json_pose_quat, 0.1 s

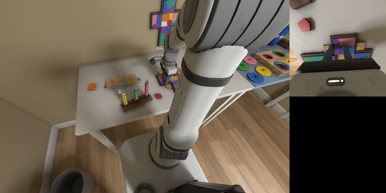R 402 -133 30, 0 0 -100, 100 -3 0, 32. Camera -8 128 527, 54 -18 -82, -31 -95 0
{"arm": {"position": [0.402, -0.133, 0.030], "rotation": [0.003, 0.718, 0.696, 0.000], "gripper": 0.032}}

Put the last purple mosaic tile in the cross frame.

{"arm": {"position": [0.402, -0.133, 0.029], "rotation": [0.002, 0.718, 0.696, 0.001], "gripper": 0.037}}
